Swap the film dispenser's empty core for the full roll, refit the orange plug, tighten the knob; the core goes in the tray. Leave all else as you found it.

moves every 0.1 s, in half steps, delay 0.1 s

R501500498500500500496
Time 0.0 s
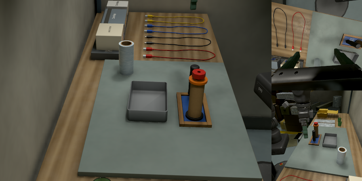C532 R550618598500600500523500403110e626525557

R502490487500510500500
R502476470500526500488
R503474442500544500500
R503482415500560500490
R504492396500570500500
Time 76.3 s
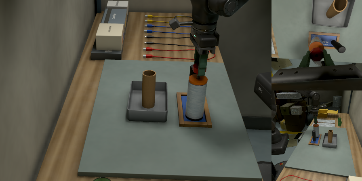C532 R551642512500600500488500599038e622527533

R500516500
R502514501
R502508501
hold
R502502501
hold
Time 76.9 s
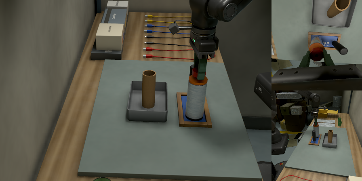C532 R551645511500600500488500599038e620528532

R502502501500508500500
R502502501500546500500
R502502501500588500500
R502502501500610500500
R502502501500614500500
R502502501500614500500
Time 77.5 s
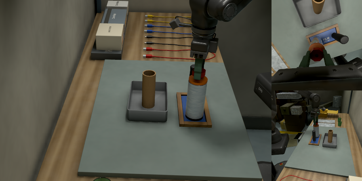C532 R551645511500600500541500591038e620528532

R502502501500614500500
R502502501500614500500
R502502501500614500500
R502502501500614500500
R502502501500614500500
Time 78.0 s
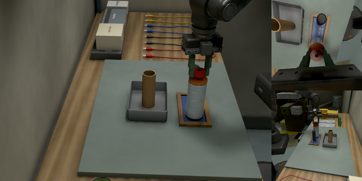C532 R551645511500600500600500509038e620528532

R502502501500614500500
R503502502500614500500
R503502502500614500500
R503502502500614500500
R503502502500612500500
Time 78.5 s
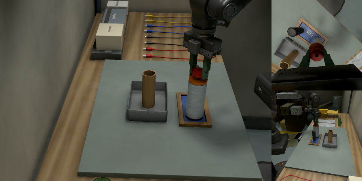C532 R551645511500600500556500417038e620528532

R502502501500612500500
R502502501500614500500
R503502500500614500500
R503502500500614500500
R502502501500614500500
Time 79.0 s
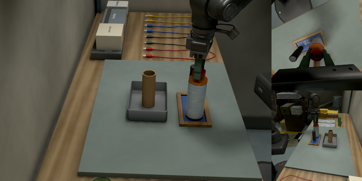C532 R551645511500600500456500410038e620528532

R502502501500614500500
R502502501500614500500
R503502500500614500500
R502502501500614500500
R502502501500614500500
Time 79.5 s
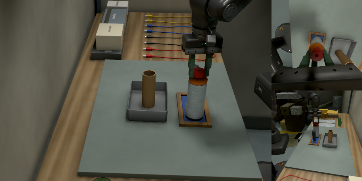C532 R551645511500600500400500494038e620528532

R502502501500606500515
R502502501500566500500
R502502501500526500500
hold
hold
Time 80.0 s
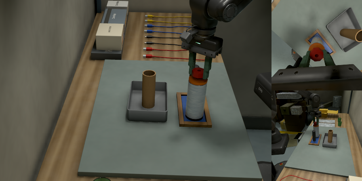C532 R551645511500600500421500561038e620528532

hold
R502498501500492500500
R502498501500452500500
R500498500500410500500
R500498500500392500500
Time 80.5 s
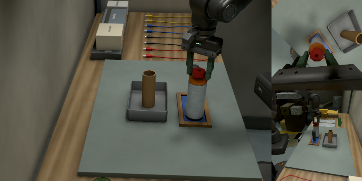C532 R551646512500600500413500549053e620528531

R502498501500388500500
R502500501500388500500
R502500501500388500500
R502498501500388500500
R502498501500388500500
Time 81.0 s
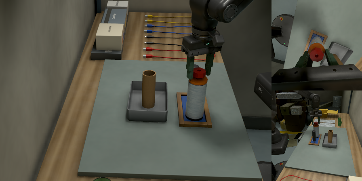C532 R551646511500600500413500450053e620528531

R502498501500388500500
R502500501500388500500
R502500501500388500500
R502498501500388500500
R502498501500388500500
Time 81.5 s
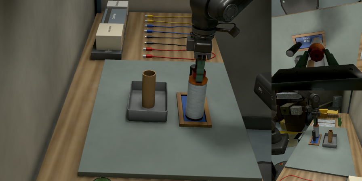C532 R551646512500600500501500400053e620528532

R502498501500388500500
R502500501500388500500
R502498501502388501500
R502498501502388501500
R501498498500386500500
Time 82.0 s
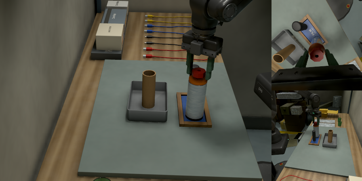C532 R551646512500600500587500451053e620528532

R500500500500388500500
R502500501500388500500
R502498501500388500500
R502498501500388500500
R502498501502388501500
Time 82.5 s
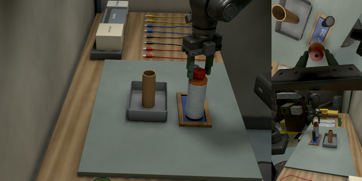C532 R551645511500600500585500553053e620528532

R502500501502388501500
R502500501500388500500
R502498501500394500460
R502498501500434500460
R502498501500478500460
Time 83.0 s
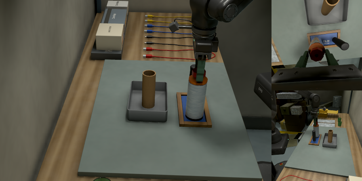C532 R551645511500600500498500600053e620528532

R502500501500498500460
hold
hold
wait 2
R500500500500546500500
R500500500500594500500
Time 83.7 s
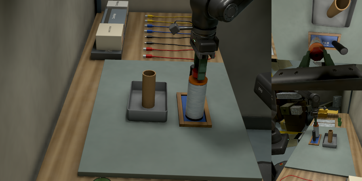C532 R551645511500600500492500600038e620528532

R500500500499610502500
R500500500499612502500
R500500500500612500500
R500500500499612502500
R500500503499612502500
